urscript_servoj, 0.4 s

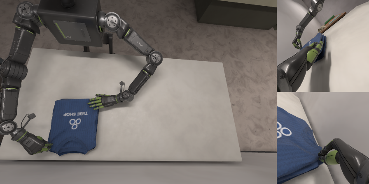R joints 73 14 -60 27 105 -49 -61, 721 -115 878, 19 23 -95, 60 74 30, 0, tips 14 38 126, 24 49 125, 7 51 126, -10 43 56, -22 42 51. L joints 51 59 -77 95 135 -38 -86, 431 153 797, 8 -40 -91, -17 90 -41, 30, tips 55 -103 75, 27 -143 96, 4 -153 102, -18 -145 97, -40 -123 85. Torso joints 390. Base. Camera 644 323 1740, -31 9 -95, -3 99 10
servoj([1.2666, 0.2467, -1.0438, 0.4756, 1.8281, -0.8626, -1.0560]) # right
rq_move(255) # right
set_thumb([0.014, 0.038, 0.126]) # right
set_index([0.024, 0.049, 0.125]) # right
set_middle([0.007, 0.051, 0.126]) # right
set_ring([-0.010, 0.043, 0.056]) # right
set_little([-0.022, 0.042, 0.051]) # right
servoj([0.8860, 1.0293, -1.3520, 1.6647, 2.3594, -0.6699, -1.4925]) # left
rq_move(176) # left
set_thumb([0.055, -0.103, 0.075]) # left
set_index([0.027, -0.143, 0.096]) # left
set_middle([0.004, -0.153, 0.102]) # left
set_ring([-0.018, -0.145, 0.097]) # left
set_little([-0.040, -0.123, 0.085]) # left
set_torso([0.390])
set_base([0.000, 0.000, 0.0000])

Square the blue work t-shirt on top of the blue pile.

servoj([1.2452, 0.2682, -1.0004, 0.4838, 1.8582, -0.8575, -1.1149]) # right
set_thumb([0.016, 0.054, 0.120]) # right
set_index([0.021, 0.042, 0.123]) # right
set_middle([0.006, 0.043, 0.123]) # right
set_little([-0.021, 0.041, 0.051]) # right
servoj([0.8893, 1.0286, -1.3562, 1.6641, 2.3540, -0.6689, -1.4860]) # left
rq_move(178) # left
set_index([0.027, -0.143, 0.098]) # left
set_middle([0.004, -0.152, 0.103]) # left
set_ring([-0.017, -0.144, 0.098]) # left
set_base([0.000, 0.000, -0.0002])
